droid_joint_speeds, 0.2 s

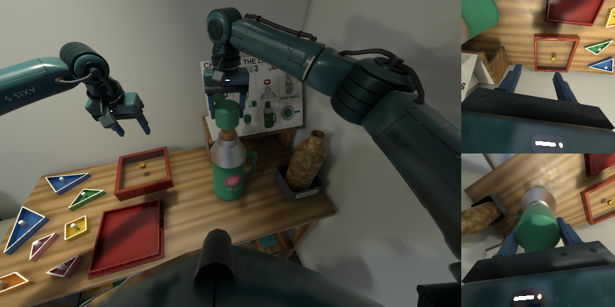R joints 95 5 -81 56 89 -101 51, 557 -22 400, -1 -1 -100, 0 100 -1, 72. L joints 93 49 -87 95 -98 85 -131, 543 255 361, 25 1 -97, -6 100 0, 64. Torso joints 508. Base. Camera 111 -5 679, 71 -4 -71, -6 -100 0

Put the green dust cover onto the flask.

[-0.04, -0.05, -0.02, -0.15, -0.05, 0.04, -0.11, 0.37, 0.00, 0.00, 0.00, -0.01, 0.00, 0.00, 0.00, 0.42, 0.000, 0.000, 0.000, 0.00]
